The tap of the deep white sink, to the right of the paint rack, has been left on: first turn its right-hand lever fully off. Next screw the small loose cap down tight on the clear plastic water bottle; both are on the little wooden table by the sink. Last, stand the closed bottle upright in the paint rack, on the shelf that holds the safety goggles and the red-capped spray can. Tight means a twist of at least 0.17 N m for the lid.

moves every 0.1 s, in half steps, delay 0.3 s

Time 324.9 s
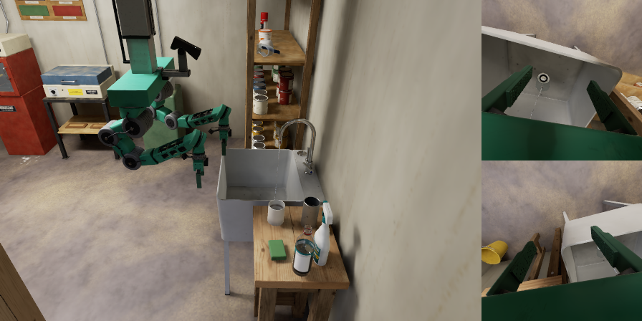C532 R451741582500600500502500600104e364713596 L479741663500600500502500600104e398708703

hold
B501498499
B503493496
B507486492
B510478488
B514471484
B516465480
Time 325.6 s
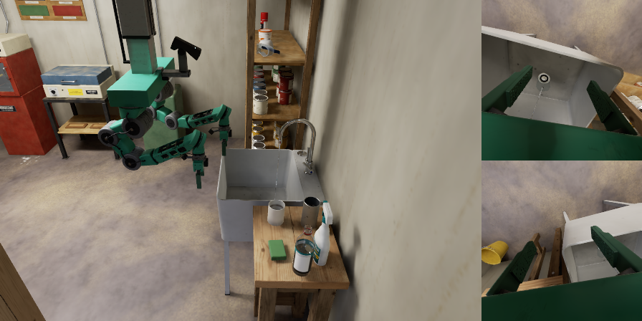C532 R451741581500600500502500600104e364713595 L479741662500600500502500600104e399708701

B519459476
B521453473
B524447470
B525443468
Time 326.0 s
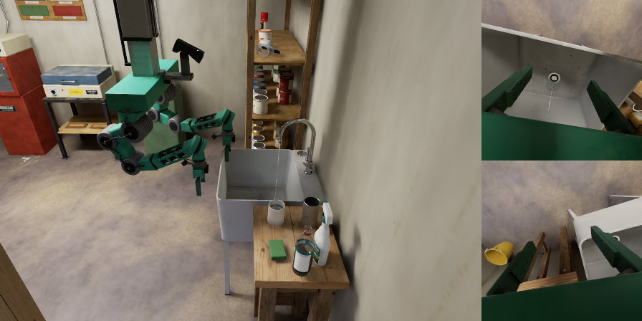C532 R453741564500600500508500600104e367713584 L485741643500600500508500600104e406708689

B527439465
B528436463
B530434462
B530433462
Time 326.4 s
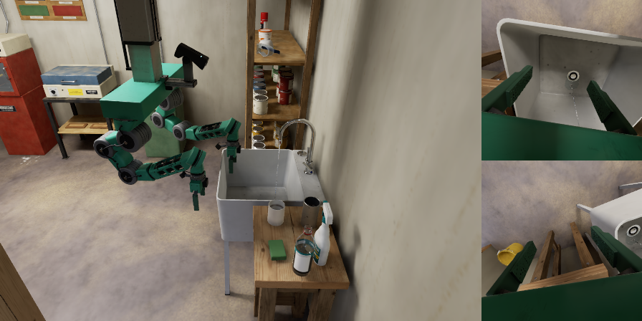C532 R454741539500600500515500599104e370713564 L492741616500600500515500599104e418708665

B530432462
B529433462
B529434462
B528435463
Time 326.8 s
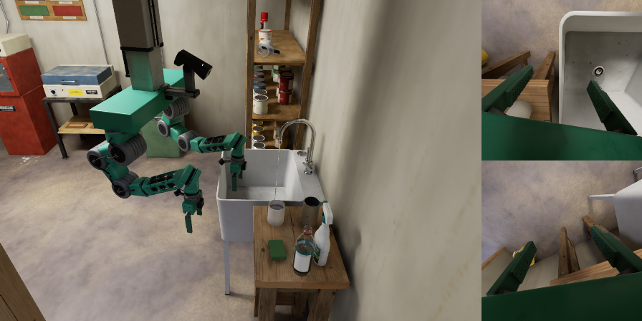C532 R452741499500600500527500596104e371713537 L500740570500600500527500596104e430708633

B528437464
B527441466
B525445468
B522450471
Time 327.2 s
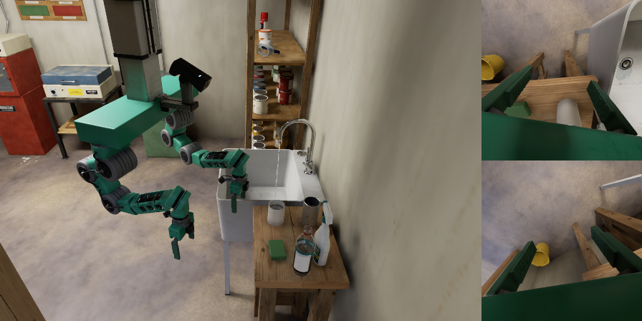C532 R446741468500600500536500593104e370713511 L501741534500600500536500593104e439708599

B520456475
B518462478
B515468482
B512474485
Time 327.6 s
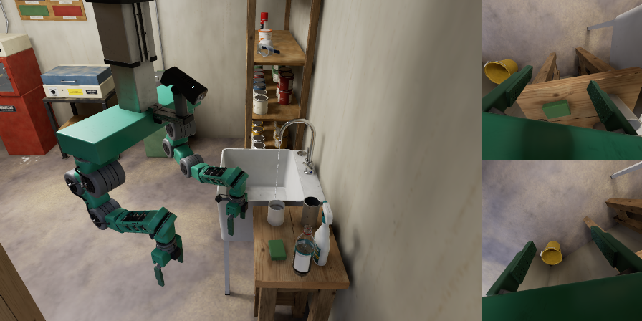C532 R437740435500600500546500589104e366713488 L498741496500600500546500589104e443708570

B509481489
B505489493
B502496497
hold
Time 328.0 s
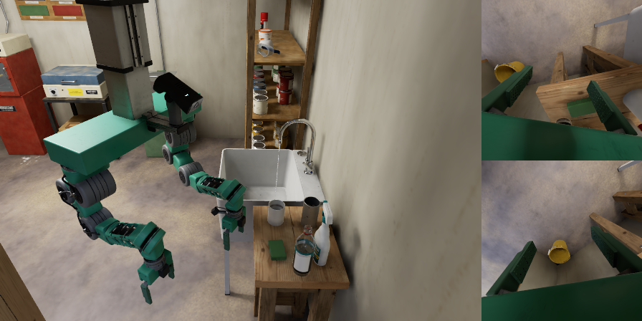C532 R431740419500600500550500586104e363713475 L496741477500600500550500586104e444708552

hold
hold
hold
hold
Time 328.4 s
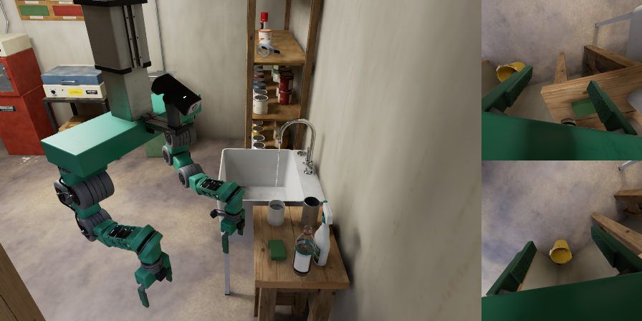C532 R431741418500600500551500586104e362713472 L495741475500600500551500586104e445708548

hold
E510503
E534512
E567524
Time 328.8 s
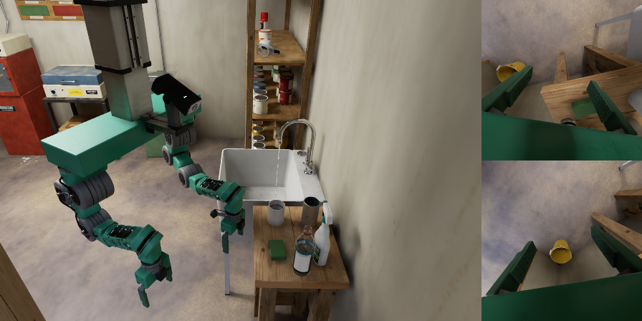C532 R431741418500600500551500586104e362713472 L495741474500600500551500586104e445708548

E600536
E624544
E631547
E621543
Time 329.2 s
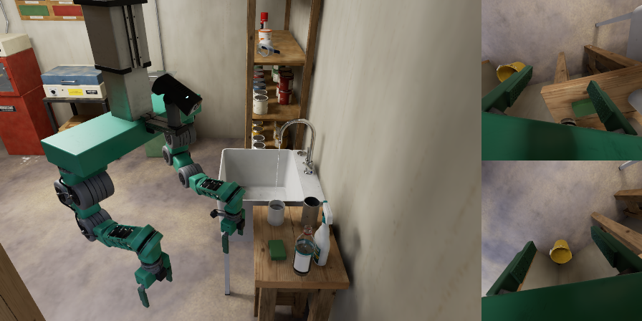C532 R431741418500600500551500586104e362713472 L495741474500600500551500586104e445708548

E595534
E560521
hold
hold
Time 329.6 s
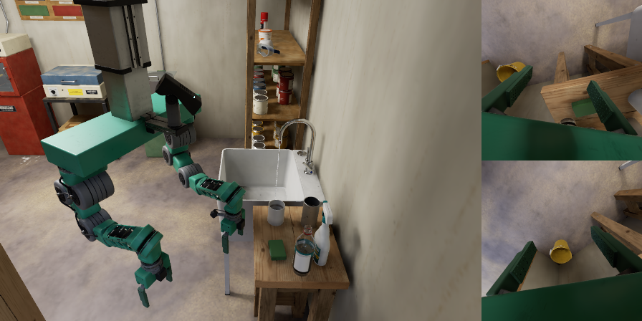C532 R431741418500600500551500586104e362713472 L495741474500600500551500586104e445708548

hold
hold
hold
hold
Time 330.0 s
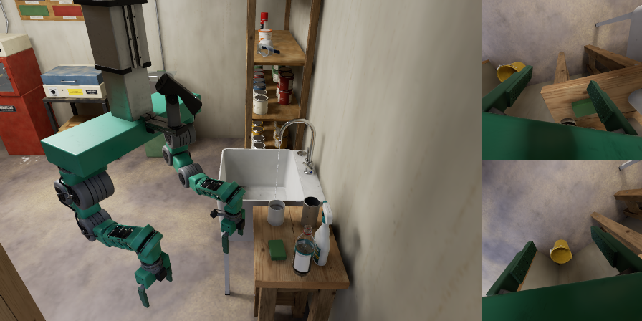C532 R431741418500600500551500586104e362713472 L495741474500600500551500586104e445708548

R508500501495494502500 L512502524501498498460e498512510
R516502502490486505500 L526504550501496496460
R525504503483478506500 L541506579504494495460
R532502501478474507500 L548502595505492493500
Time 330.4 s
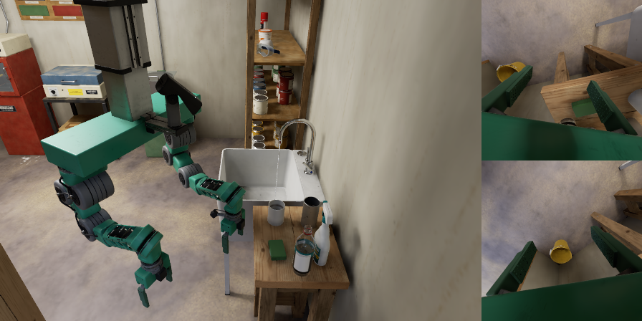C532 R431741418500600500551500586104e362713472 L495741474500600500551500586104e445708548

R534502500478472509500 L553506603505490491460
R535502498478472509500 L554504601506490489460
R534500496478472509500 L556504602506492489460
R536500496476470508500 L557502605505492491460
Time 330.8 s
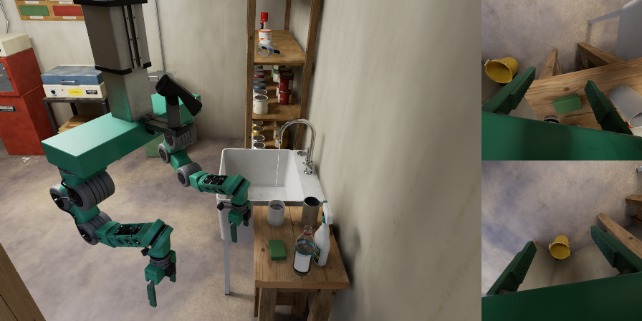C532 R436741418496599487536514592104e363715470 L504741491504600502547496588089e442711555

R537498497476470506500 L557504605507490492460
R538498495478470507500 L558502603507490492460
R539496493478472509500 L558502603506490489460
R539496493478472509500e509500493 L560500602506492489461e498512506
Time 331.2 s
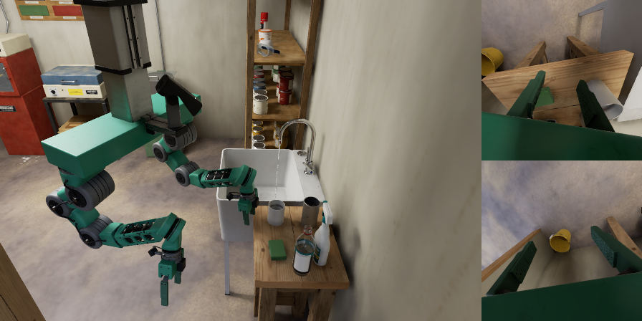C532 R443741417495595470516531594104e365717467 L515742512510599506541491591053e439714561

R540494496476472508500 L560502603505492491500
R540492496476470508500 L560502603505492491500
R542492496476470508500 L560502602506490489500
R544492497478472509500 L561500600506490489500
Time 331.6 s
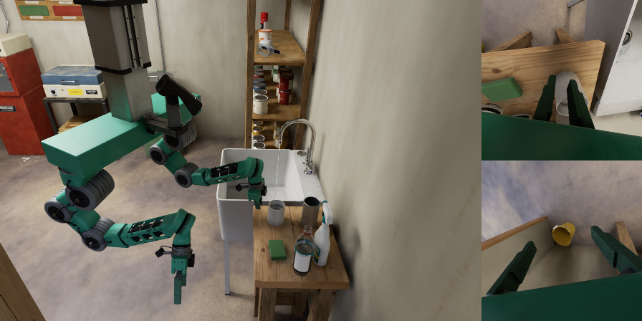C532 R450741416496590456497544590104e367719465 L525743530515598510535485593021e438717563

R544490497478472509500 L561500600505492491500
R546490498478470509500 L561502600505492491500
R545490500478470507500 L563502600506492489500
R547490500476472506500 L562504602506490489500
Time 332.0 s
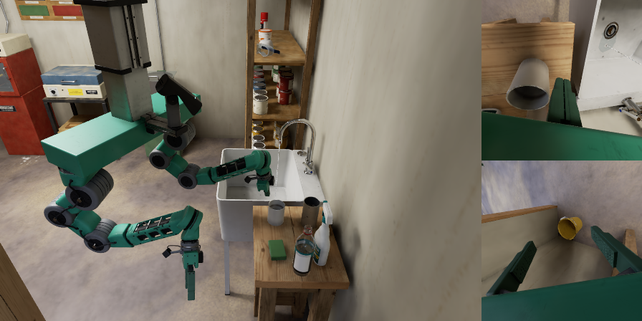C532 R460739415502580440474558577104e369720464 L539743554521597515527480594000e441720563

R549488501476472508500 L563502600506490489500
R550488504478470509500 L564502598506492489500
R551486506478470509500 L563504600505492491500
R548488507478472509500 L562504598505492491500
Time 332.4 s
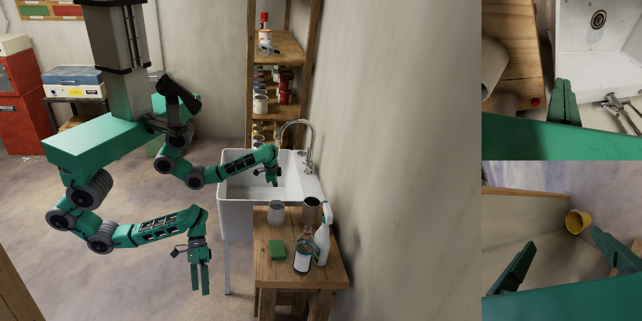C532 R469737415511570429457568559104e372721464 L551744575525595519520475595000e448721565

R550488510476472508500 L564504598506492489500
R551488513476470508500 L565506599506492489500
R552488515478470509500 L565508599506492489500
R553486518478470507500 L564508597505492491500
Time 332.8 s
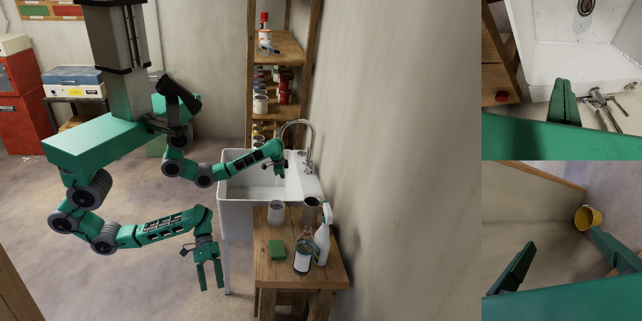C532 R479734416522559422442572538104e374723464 L564744595529593524513471595000e457721568

R553486518478472507500 L564506590503492491500
R554488522476470508500 L565506582503494493500
R553488524476470508500e506498502 L564504556502496494500
R552490526478470509500 L563500530
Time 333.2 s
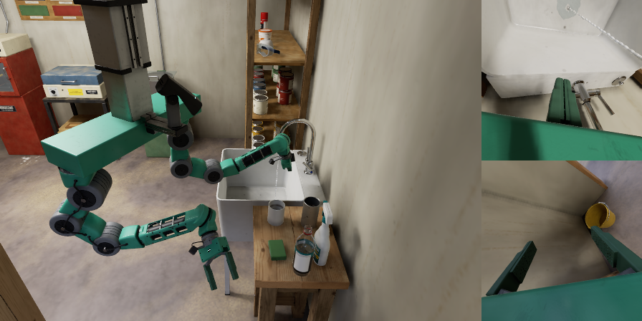C532 R489732419534549420433573516104e376724464 L575746613532590529507468594000e467719574

R554488527478470509500 L564496507501500496500
R553490528478470509500 L563494498
R553490530476472506500e502500501 L560490495501500498500e549484506
R552492532476472506500 L556490493
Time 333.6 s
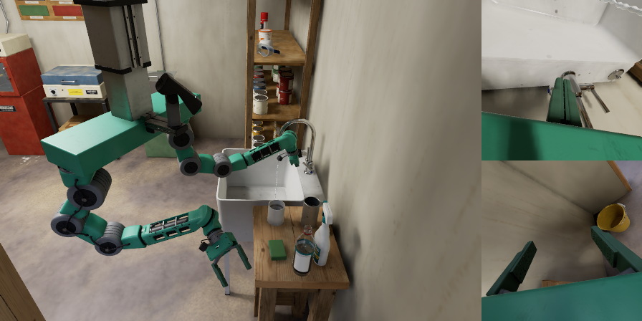C532 R500729424548538421428569489104e377724464 L588747626534589531502466594000e478713579

R551492534478472509500 L548494492
R548488533480472508500 L543490495
R537496527483478506500 L537494497
R529496519488484504500 L534498496
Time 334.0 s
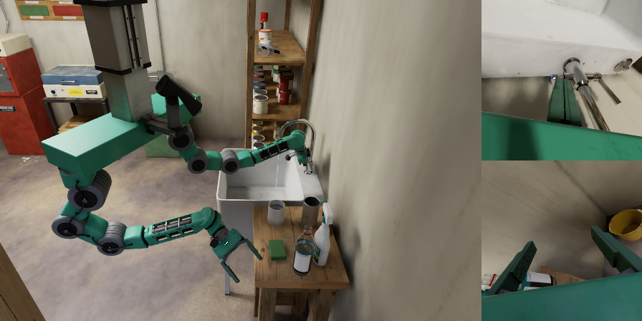C532 R510728430562529427429560464104e379724465 L599746626534589531502466594000e488709581

R517496511
R507498503498496499500 L517500496
R504498500
hold
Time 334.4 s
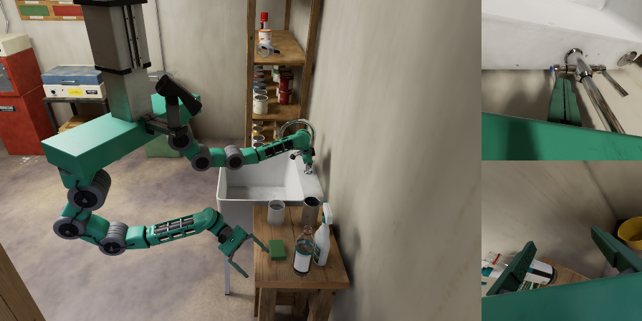C532 R518726436572523434434551445104e380724465 L605744626534589532502466594000e494703582

R504498500500500500500
hold
hold
hold
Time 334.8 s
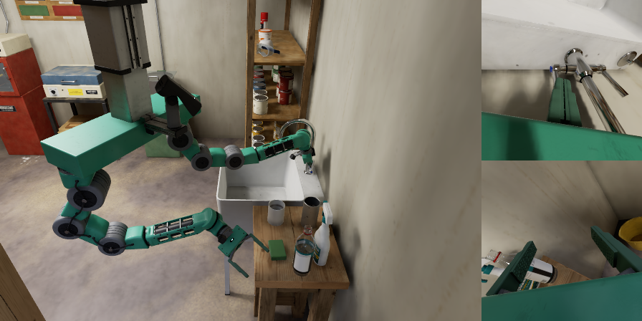C532 R518726436572523435434551445104e380724465 L605744626534589532502466594000e494703582

hold
R511496500
R513496500
R511496500
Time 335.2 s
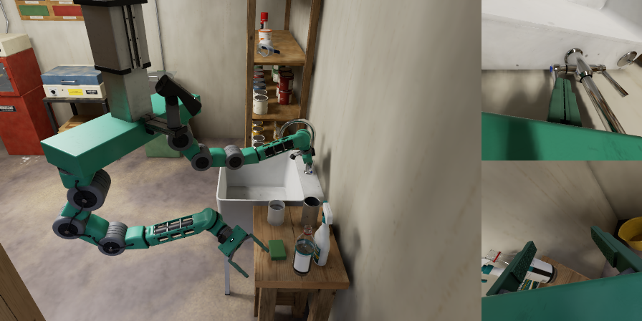C532 R518726436572523435434551445104e380724465 L605744626534589532502466594000e494703582

hold
hold
R511496504497496501500 L495494492
R518496509495494502500 L472488483499502497510
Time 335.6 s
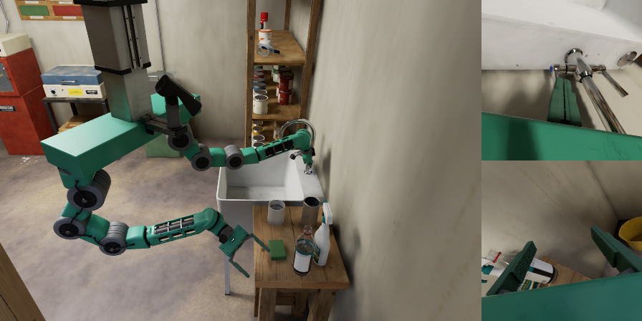C532 R519726436572523435434551445104e381724465 L605744626533589532502466594000e494703582

R520496514493490502500 L450488468499506502508
R519498518490486503500 L441496457500512506512
R524500522487484506500 L458502448498522510500
R530496524485482505500 L480506444498530512519
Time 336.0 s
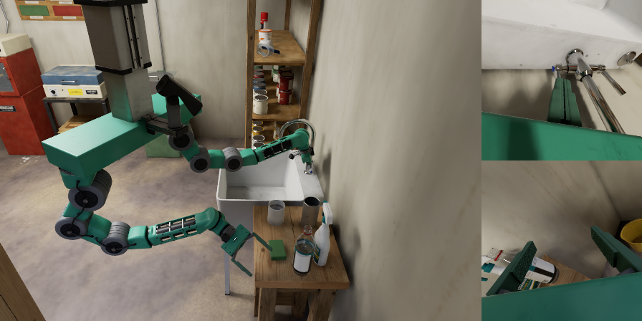C532 R522725437574522436435549442104e381724465 L602742623535588531503466594000e491705581

R530498528485482505500 L495510440499534515500
R528498528485482505500 L496512437498534516520
R528500528487482506500 L494516431498534516500
R529498526488482504500 L497514435496534516516
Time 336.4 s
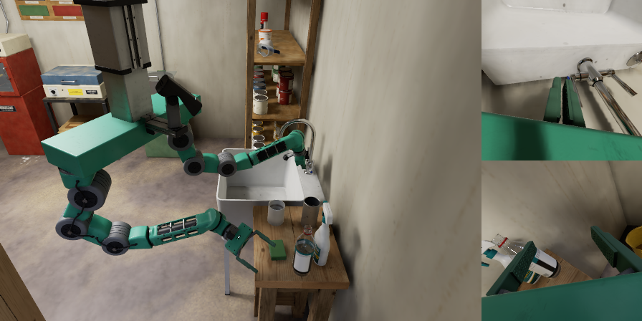C532 R527725442580519443441541431104e383724465 L595743613534591525520467592007e485711577

R528498528486480503500 L498514431496534516500
R526500527485480505500 L501514430496534516507
R526500529485482505500 L500514425498534516500
R526498527485482505500 L502514426499534515510
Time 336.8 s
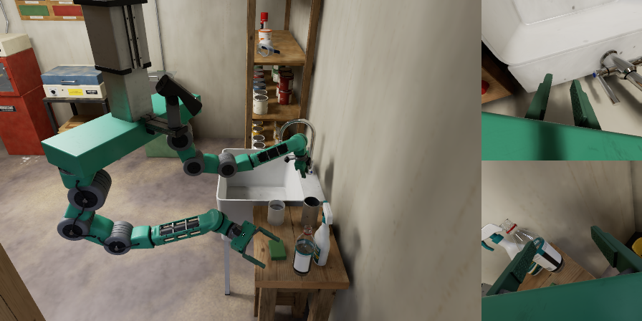C532 R533725447586517452449532420104e385724465 L594746600528595516545472585033e485710574

R526502529487482506500 L502514426497534514500
R526500527487482506500 L503514424497534514509
R526502529485482505500 L503514424498534516500
R526500527485482505500 L505514423499534515500
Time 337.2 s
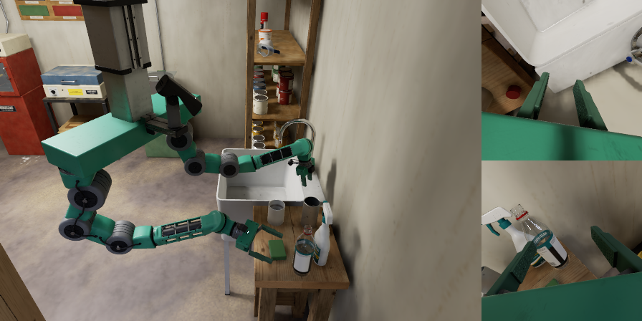C532 R537725453590516460458522412104e386723466 L594748586522597510565478573044e488707571

R524502528487482506500 L506512426497534514500
R523502525487482506500 L504514427496534516500
R519502522488484504500 L505510429497532514500
R516502519490486503500 L506510434498530512500
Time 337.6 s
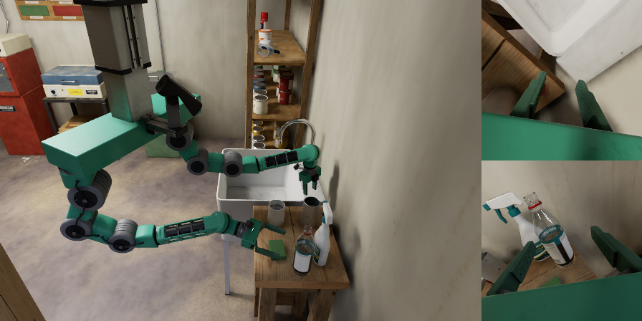C532 R543725459595516472470511405104e389722466 L595752569512599504584488553053e493703566

R511500515492490504500 L504508448498524510500
R509502510495492502500 L501506462499518508500
R506500507 L501502479
hold
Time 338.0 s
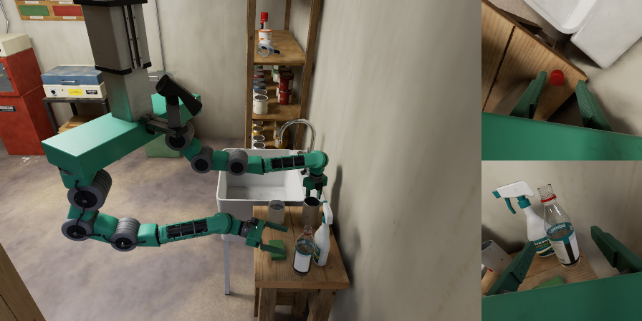C532 R547725463597517480480502402104e392719466 L596754555503600500594497533053e499697562

L500502500500500500500
hold
hold
hold
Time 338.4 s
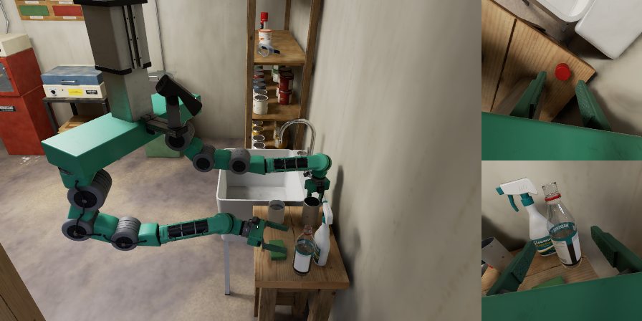C532 R548725464597517483482500402104e393718466 L596754551500600500596500527053e502694559

hold
R496502500
R493504502
hold
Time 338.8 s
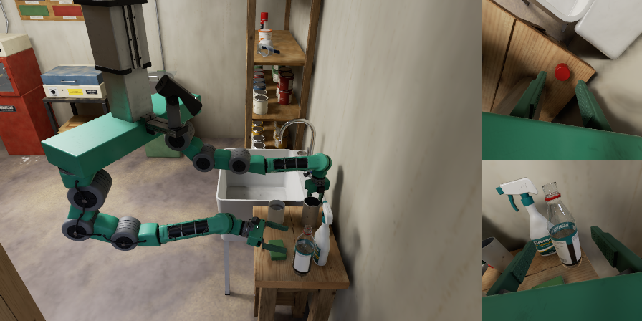C532 R548725464597517483482501402104e392718466 L596754551500600500596500527053e502694559

hold
hold
R520508497 L503512499
R539518493 L503524499
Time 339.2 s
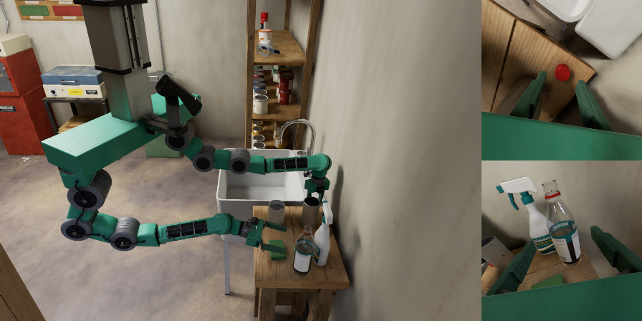C532 R547726464597517483482501402104e392719466 L596755551500600500596500527053e502694559

R557524491497500501500 L504532500
R563524491 L505530498
R565522492 L503530499
R559516490500500500496 L501526498500500500496
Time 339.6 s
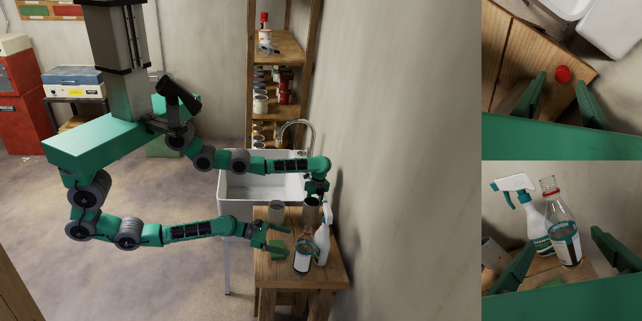C532 R552728464597517482482500402104e395719466 L596758551500600500596500527053e502695559

R550510491 L500524500
R539506493500500500490 L500522500500500500495
R532502495 L500522500
R527500495 L500518500
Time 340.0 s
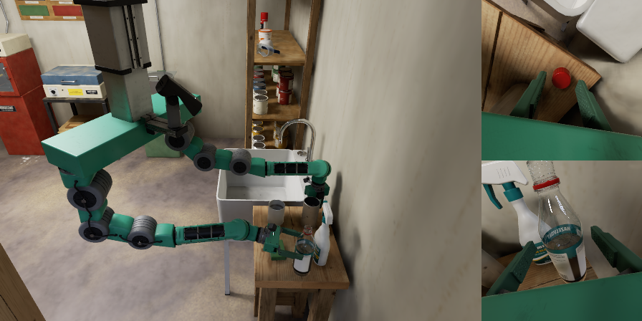C532 R565732462597517482482499402104e408717466 L597763551500600500596500527053e503696559

R518500496 L500512500
hold
hold
R497500501502500501464 L498500499499500502471
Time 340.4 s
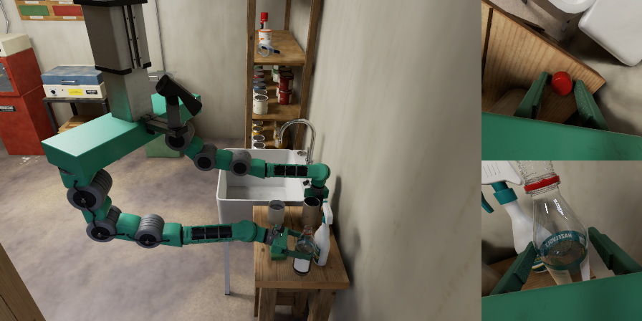C532 R572732460597517482482499402094e415716466 L597768551500600500596500527048e503697559

L500500500
R500500500500500500500 L502500501500500500500
hold
L498500499
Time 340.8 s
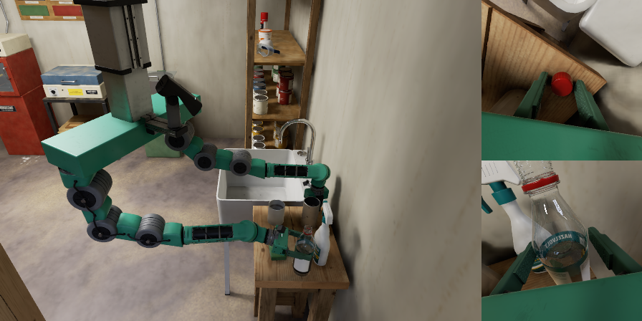C532 R572732460597518482482500402094e416715466 L597768551499600500596501527048e503696559

hold
hold
hold
hold
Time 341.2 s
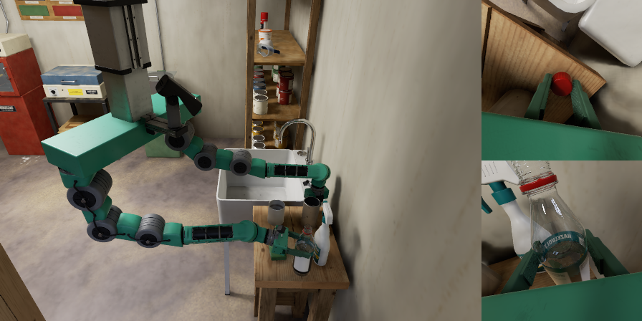C532 R572733460597517482482500402074e416715466 L597768551500600500596500527034e503696559

hold
hold
hold
L500476500
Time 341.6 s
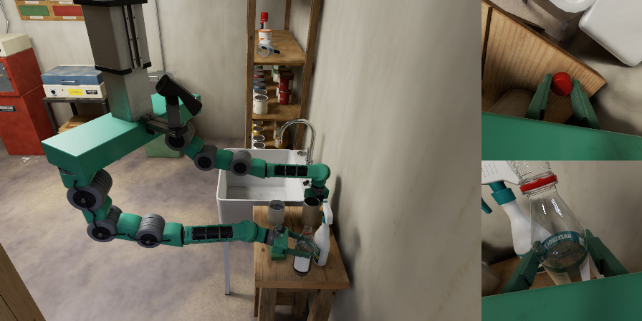C532 R572733460597517482482500402073e416715466 L597768551500600500596500527033e503696559

L497448501
L487420506499492497500
L472414513499482497500e467512507
L455414513499472497500e460520509
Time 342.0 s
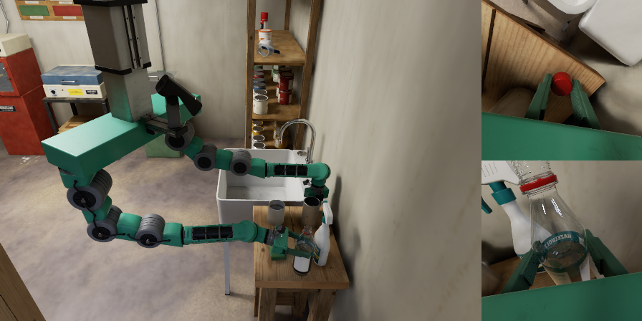C532 R572733460597517482482500402073e416715466 L597765551500600500596500527033e503696559

Re500498500 L447418510497464497500e455514507
L447422499497462497500
L450426490497462497500
L456430475497462497500
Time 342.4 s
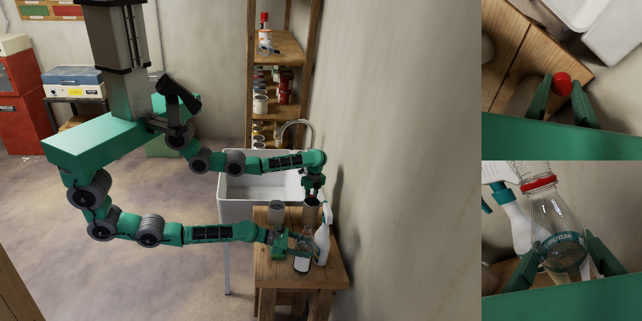C532 R572733460597517482482500402073e416715466 L590747553503600499591497541033e497698560

L460430464497460497500
L464434454497462497500
L468436448497462497500
L471438436497462497500
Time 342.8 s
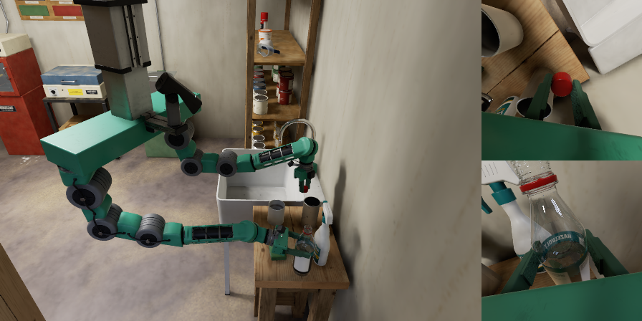C532 R572733460597517482482500402073e416715466 L581732550508600498577495564033e487699560

L475442429497460497500
L478448421498462495500
L480452418498462495500
L482454412498462495500
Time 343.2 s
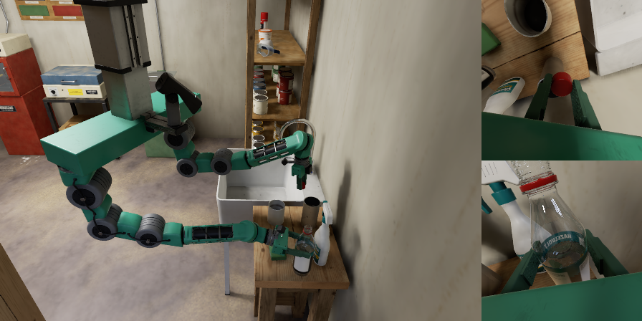C532 R572733460597517482482500402073e416715466 L575721540511599499560494580033e482693556

L484456406498462495500
L487462403498464495500
L488468401496462494500
L488472400496462494500e507474452
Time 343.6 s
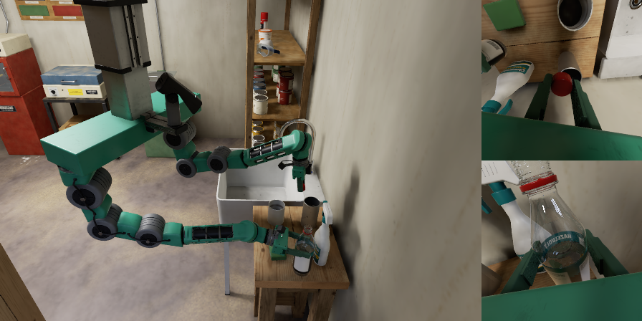C532 R572733460597517482482500402073e416715466 L571711524514599501536494593033e480686550

L488476400498462495500
L490482396498462495500e513480443
L493486399496464494500e513482443
L492494401496464494500e514488441
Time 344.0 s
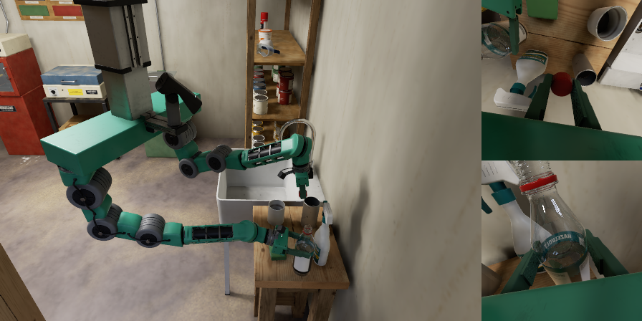C532 R572733460597517482482500402073e416715466 L568703501518598504506495600033e480679541

L491496403496462492500e511480442
L490504407498464493500e509484441
L491508411496466494500e508482443
L492512429498472495500e506486455
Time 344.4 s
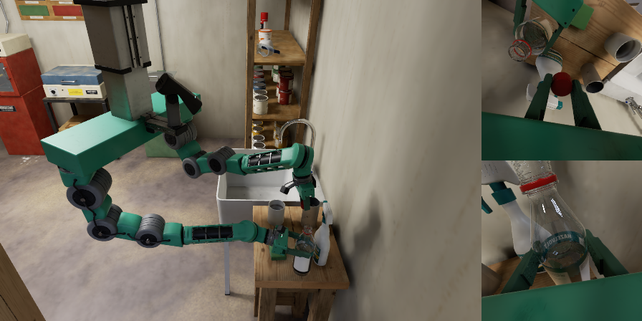C532 R572733460597517482482500402073e416715466 L566701483520598507483497598033e483675529

L494510447498480495500e504490465
L498506471497490497500
hold
L502500501
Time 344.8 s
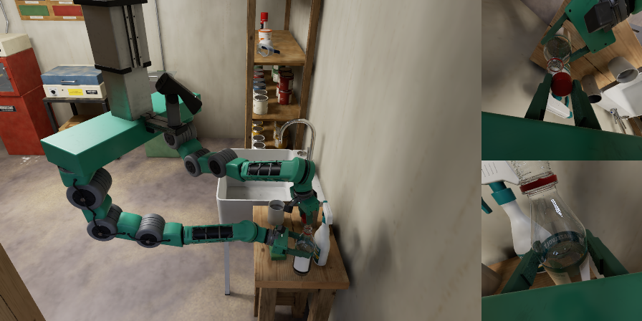C532 R572733460597517482482500402073e416715466 L564702464521597511458499591033e485671519

hold
L500500500502500501500
hold
hold
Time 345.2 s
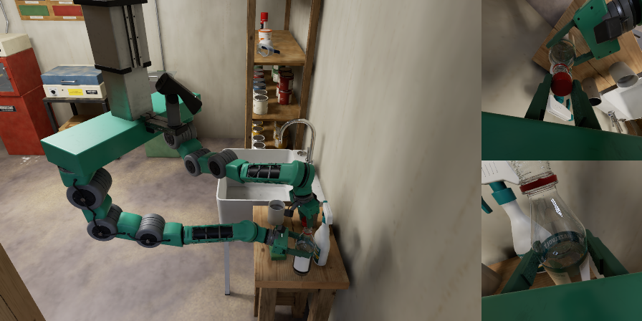C532 R572733460597517482482500402073e416715466 L564703461522597510455501590033e485671517

hold
L504510500
L509518499498498499500
L507520498
